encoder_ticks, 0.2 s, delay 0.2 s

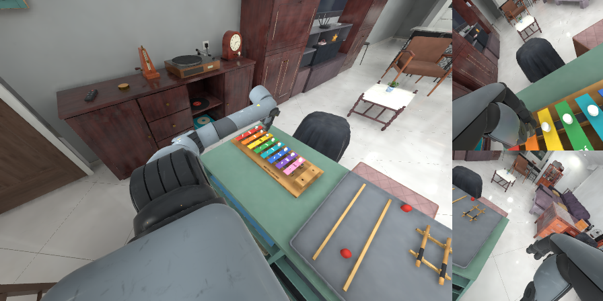R joints -31 69 75 126 94 -99 12, 335 -501 365, 0 0 -100, 100 0 0, 96, tips 17 -13 122, 29 106 123, 6 107 125, -18 107 121. L joints 12 57 1 91 45 -74 26, 571 536 82, -9 -5 -99, -93 -36 11, 0, tips 16 -43 122, 24 -51 125, 6 -48 123, -13 -41 61. Torso joints 600. Base. Head 62 46. Camera 87 71 576, 33 61 -72, 88 -47 0
1698,2834,2901,3484,3122,923,2181,96,17,-13,122,29,106,123,6,107,125,-18,107,121,2180,2691,2060,3085,2556,1204,2341,0,16,-43,122,24,-51,125,6,-48,123,-13,-41,61,600,0,0,2048,2753,2571

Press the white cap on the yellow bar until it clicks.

1697,2832,2900,3485,3121,924,2180,96,17,-13,122,29,106,124,6,107,125,-18,107,121,2195,2673,2030,3083,2548,1186,2361,0,20,-69,110,23,-36,118,6,-38,117,-13,-42,59,600,0,0,2048,2753,2571
